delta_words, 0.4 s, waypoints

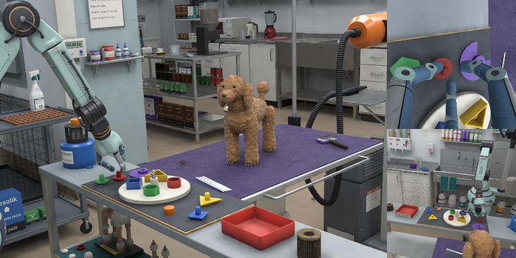R -287 536 1701, 21 87 44, 97 -24 2, 32, tips 0 -24 147, 21 12 147, -21 12 147. Base. Camera 597, -1 24 97, 100 5 0

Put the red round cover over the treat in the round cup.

R right 1 down 14 away 3 cw 1 open 1t500500500i500500500m500500500 B500500500
